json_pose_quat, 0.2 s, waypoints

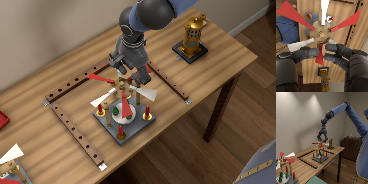R 624 30 1099, 10 -5 -99, 98 -14 11, 14, tips 0 -19 159, 15 17 160, -15 17 160. Base. Camera 192 506 1972, 35 -42 -84, -76 -64 0
{"arm": {"position": [0.624, 0.030, 1.099], "rotation": [0.051, 0.753, 0.655, 0.024], "gripper": 0.014, "thumb": [0.000, -0.019, 0.159], "index": [0.015, 0.017, 0.160], "middle": [-0.015, 0.017, 0.160]}, "base": [0.000, 0.000, 0.000]}

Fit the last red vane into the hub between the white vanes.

{"arm": {"position": [0.621, 0.029, 1.120], "gripper": 0.032, "thumb": [0.000, -0.032, 0.160], "index": [0.015, 0.030, 0.160], "middle": [-0.015, 0.030, 0.160]}}
